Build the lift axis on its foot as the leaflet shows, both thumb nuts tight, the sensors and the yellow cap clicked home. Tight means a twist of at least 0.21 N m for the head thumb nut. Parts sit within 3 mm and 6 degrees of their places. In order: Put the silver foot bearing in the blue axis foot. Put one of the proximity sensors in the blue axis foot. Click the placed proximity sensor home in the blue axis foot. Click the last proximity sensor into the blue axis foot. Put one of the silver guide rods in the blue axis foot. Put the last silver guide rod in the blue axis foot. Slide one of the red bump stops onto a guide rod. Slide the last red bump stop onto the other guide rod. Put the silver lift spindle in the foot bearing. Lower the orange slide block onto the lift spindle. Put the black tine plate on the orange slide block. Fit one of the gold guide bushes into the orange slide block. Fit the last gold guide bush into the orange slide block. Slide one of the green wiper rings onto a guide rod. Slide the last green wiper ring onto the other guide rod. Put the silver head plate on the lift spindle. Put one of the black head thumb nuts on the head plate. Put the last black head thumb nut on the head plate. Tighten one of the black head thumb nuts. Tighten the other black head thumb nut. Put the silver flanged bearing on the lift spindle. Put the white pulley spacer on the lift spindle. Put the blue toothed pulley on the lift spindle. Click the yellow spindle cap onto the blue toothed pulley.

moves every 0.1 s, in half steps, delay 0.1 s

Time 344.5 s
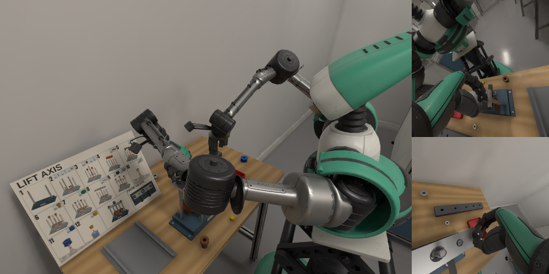C530 R510626431501600499497501600020t515529624i524564625m505564625r490543556l478542551e569550461 L480627396500600500403500523020t515470624i524437624m506435625r490457556l478458550e503577338

R502498499500476500500t500499500i500501500m500501500 L504498500500478500500t499501500m500499500
R502498499500464500500t500499500i500501500m500502500e518486516 L503498501500468500500t500501500i500498500m500498500
R502498499500440500500t500498500i500502500m500502499 L502498499500448500500t500501499i500498500m500497499
R500498500500414500500t500497500i500503500m500503500 L500496500500426500500t500501499i500496500m500496500e509500438
R500498500500398500500t499497500 L500496500502412499500i500497500m500498500
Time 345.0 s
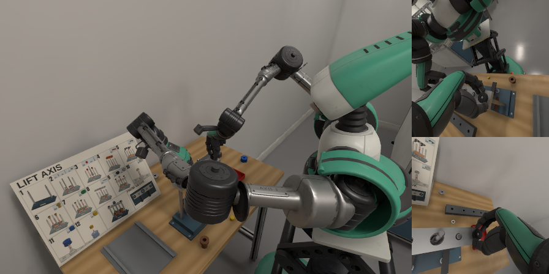C530 R510626431501600499460501592025t516526624i524567625m505567625r490543556l478542551e573547465 L480627396500600500401500489026t514474624i524434625m506432625r490457556l478458550e503577333

R502498499501392502500r500498502l500499502e558502582 L500496500502406499500t500502500i500499500r500501502l500501501e518498414
R502498499498392501500m501501500r500499504l500499503 L502498499502406499500i500499500r500501504l500501503
R502498499498392501500m501501500r500497505l501498506e561530583 L500498500502406499500t501502501i500499501r500502507l501502506e532496415
R501500502498396501500i499501500r500499506l500499504 L500498500502410499500l501501504
R501500502500404500500m500501500l500500502 L500498500502416499500i499499500m500499500r500500502
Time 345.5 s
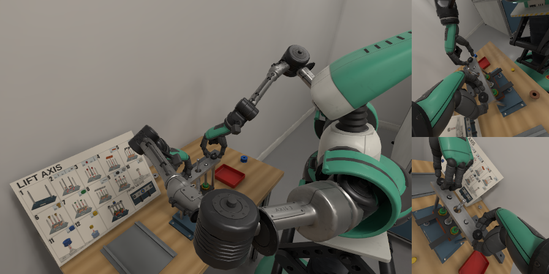C530 R510626431501600500401501517030t515524624i524569625m506569625r490540560l478540555e587550486 L480627396500600500443500418031t515476624i524431625m506430625r490459561l478460555e508577312

R501498502500410500500r500500504l500500502 L500498500502420499500r500500502l500500502
R501500502498414501500r500500502 L500498500502424499500i500499500r500500502e533490454
R501500502497416499500r500500502 L502498499500428500500
R501500502497416499500l501500501 L502498499500428500500r500500502l500500502
R501500502497412499500r500500501 L500500500500424500500
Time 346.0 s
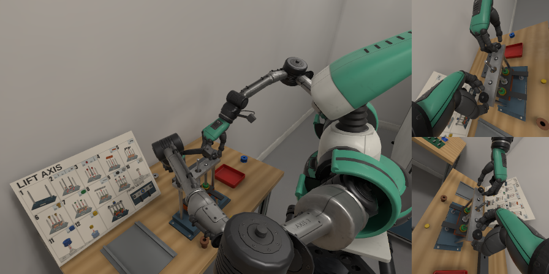C530 R510625431500600501421501439031t515524624i523570625m506570625r490540565l478540558e594564498 L481627397501600500510500401032t515477625i524430625m507430625r490459564l478460558e516575298

R499502503497408499500l500500501 L500500500500420500500
R500502500498404496500 L500500500502416499500l501501501
R502502499499398498500l500499501e435544464 L500500500502412499500
R501500497499394498500 L502500499500408500500
R499500498499392498500e422518433 L503500501498406501500
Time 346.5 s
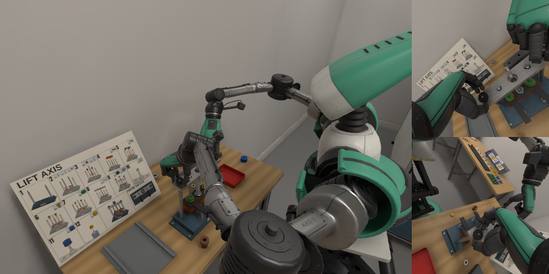C530 R510625432500600500497500400031t515524624i523570625m506570625r490540566l478539559e583580496 L481627397501600501577500436032t515477625i524430625m506430625r490459566l479461560e518572296

R499500498499392498500 L501500502500406500500
R500502500501396497500e430502417 L501500502500410500500
R501500497501412497500 L500500500497422499500
R501498497501432497500 L502500499497442499500
R502500499502462499500 L503500501497468499500
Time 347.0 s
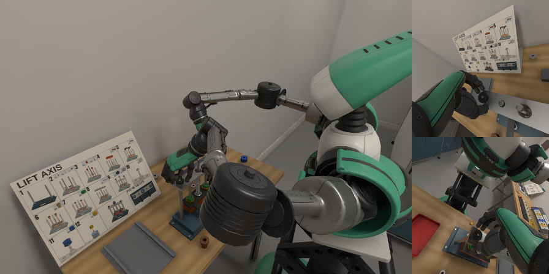C530 R510625431500600498576499435031t515524624i523570625m506570625r490540566l478539560e565583478 L481627397500600501600500508032t515477625i524430625m506430625r490459566l479461560e512563313

hold
hold
L500498500500500500500
hold
R500500500
R498502501 L502500499
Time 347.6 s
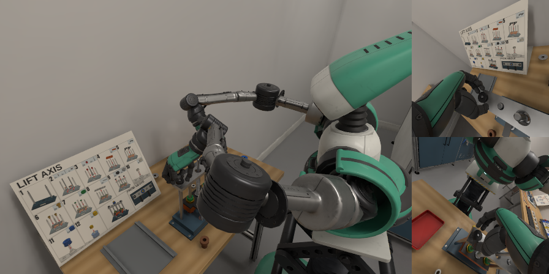C530 R510626431500600499583499444031t515524624i523570625m506570625r490540566l478539560e562583474 L481627397500600500598500517032t515477625i524430625m506430625r490459566l479461560e511562317

hold
hold
Lt500499500
R500500500500502500500t500505500i500496500m500495500 L500500500500502500500t500494500i500505500m500504500
R500500500500506500500 L500500500500506500500
R502500499500510500500t500505500i500496500m500495500 L500500500500508500500t500495500i500505500m500504500
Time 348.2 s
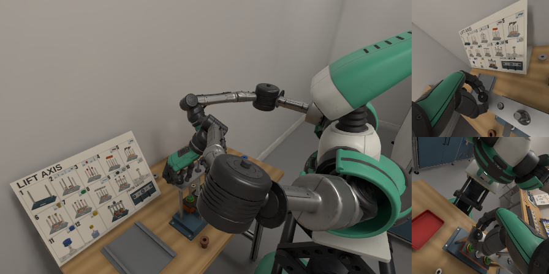C530 R510626432500600499582499443027t515526624i523568625m506568625r490540566l478539560e562583474 L481627397500600500599500516027t515474625i524432625m506432625r490459566l479461560e511562317

R502500499500514500500t500501500m500499500 L500498500500512500500t500497500i500504500m500504500
R502500499500526500500t501513497i500495499m500495498r500500499l501500499e513494521 L502498499500522500500t500493498i499503499m500502499
R502498499500542500500t503526491i499489496m500489495r500500497l501500497 L502500499500536500500t502480493i498509497m499508497r500500498l500500498
R502498499500570500500t505534486i498485495m499485493 L502498499500560500500t503470488i498514495m499513494r500500497
R502498499500594500500t505532487i498487496r500500497l501500497e560500575 L499498498500582500500t502472489l501500497
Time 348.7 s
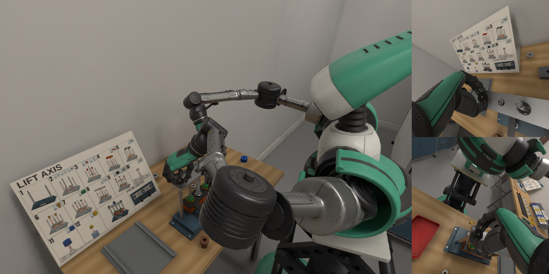C530 R510626432500600500564499423020t513529624i524563624m506564625r490540564l479539558e565583479 L481628397501600500600499493020t516470624i523435625m506434625r490459565l479461559e512564312

R502496499501606502500i498486495m499485494r500500497l501501497 L499496498501592502500t502472489i498514495m500513495r500500497
R502496499501608502500t505530488i498486495e578480571 L499496498501594502500r500500497l501499497e528534443
R502496499499606503500t505528490i498487496m500487495r500500497l500500498 L497496499501592502500t502474490i498513496m500511496
R502496499499604503500t505524492i498490497m500489496l500500498e571460544 L497496499501590502500t501476491i498512496m500510496r500500497l500500498
R500496500499600503500t505521493i498491497m500490496r500501497l500500498 L497496499503584501500t501477492i498511497l500500498
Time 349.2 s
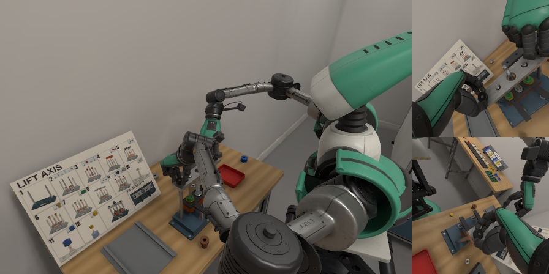C530 R510626432501600501473501404019t513530624i524563625m505564625r490540560l479540554e583580497 L481628397501600499561499421019t516470624i524436625m506435625r490460560l479460555e518573297

R499496498499594503500t504518495i498492498m500492497l500501498e547428508 L497496499502580499500t501479493i498510497m500509497r500499497l500500498e498510496
R499496498499590503500t504515495i498493498 L498496501502578499500t501480493i498510497m500508497l500499498
R499494498499586503500m500493497r499501498l500501499e520416476 L498496501502576499500t500481494i498510497
R499496498499584503500t503514496i499493498l500501499 L498496501502574499500t500482494i498509497m500507497r499499499l500499499
R499496498501586502500t503517495i499492498m500492497r500501499e492446466 L498496501500574500500l500499499
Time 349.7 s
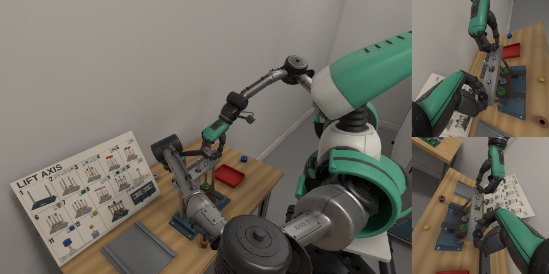C530 R510626431501600499410501456020t515529624i523564625m505564625r490541557l479541551e594562498 L481628396500600500494500400020t516470624i524436625m506435625r490459557l479459552e516577298

R499496498503588501500t503520494i499491497m500491497r500502499e474474470 L498496501500576500500r500499499
R497496497503594501500 L498496501500582500500t500481494i499510497m500509497r500499499
R497496497501602502500m500490496 L501496502500588500500t500479493i499512497m500510496e465498576
R497496499501608502500m500491496 L501496502500592500500t500478492i498512496
R499496498503608501500e437474413 L501496502500594500500
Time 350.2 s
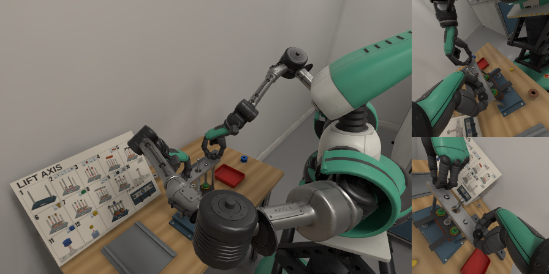C530 R510627431501600498409501541020t514529624i524563625m506564625r490543556l478541551e586552487 L480627396500600500427500432020t515470624i524436625m506434625r490457556l478459551e508578312

R499496498502608499500 L503498501500596500500t500479493i498511497
R500496500502610499500e443498416 L503498501500596500500t501480493e484496585
R500496500502600499500 L503498501497586499500
R502496499502582499500 L503498501497572499500i498509497m500509497
R502496499502554499500 L504498500498548501500t501481494
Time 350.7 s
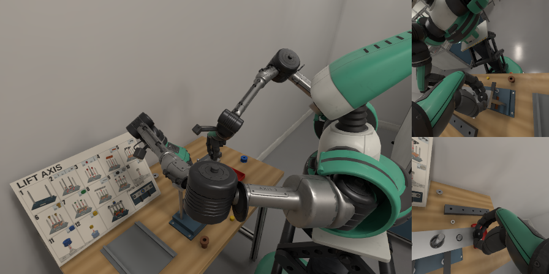C530 R510627432500600499480501598020t514529624i524563625m506564625r490543556l478541551e571550467 L480627396500600501400500507020t514470624i524436625m506434625r490457556l478459551e503578333

R502496499502526499500 L504498500498522501500t501482494i498508497m500508497
hold
Li499508498
Lt502480494m500508497
Lt502478493i499509498m500509497
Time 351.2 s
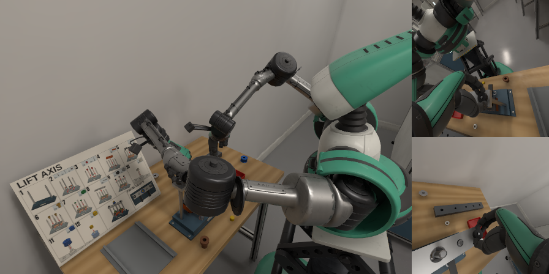C530 R510627432500600499498501600020t514529624i524564625m506564625r490543556l478541551e568552463 L480627396501600501403500522020t514471624i524436625m506435625r490457556l478459551e503578338

Lt502479493i499509497
R502494499t505520493i498491497 Lt502480493
Lt502481494i498508498m500508497
Li498507498
Rt503521493i498490497m500490496 Lt502482494
